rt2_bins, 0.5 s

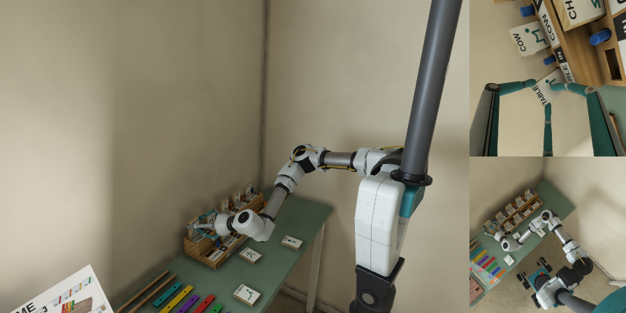R 689 111 138, 90 12 -41, -35 77 -53, 45, tips 0 -35 199, 12 7 195, -32 19 199. Base. Camera -147 762 847, 64 -68 -35, -73 -68 0

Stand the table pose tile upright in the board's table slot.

0 128 123 122 144 145 129 211 128 128 128 128 128 128 128 128 128 128 128 128
